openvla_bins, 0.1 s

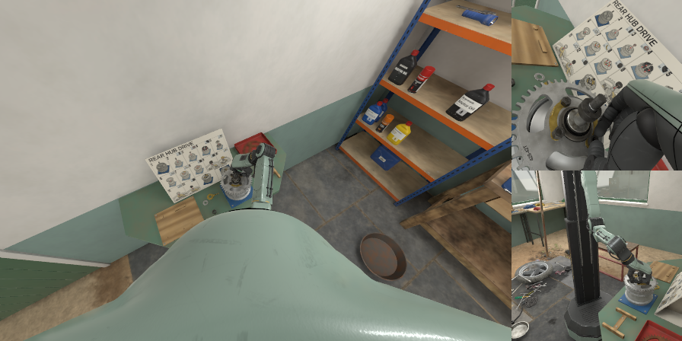R -80 20 987, 0 53 85, -93 -30 18, 0, tips 22 42 128, 24 69 131, 8 52 87, -13 49 77. Base. Head -3 58. Camera 992, 0 -53 -85

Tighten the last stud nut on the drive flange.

129 129 128 127 143 152 1 128 128 128 129 127 128 128 128 126 128 128 127 128 128 128 128 128
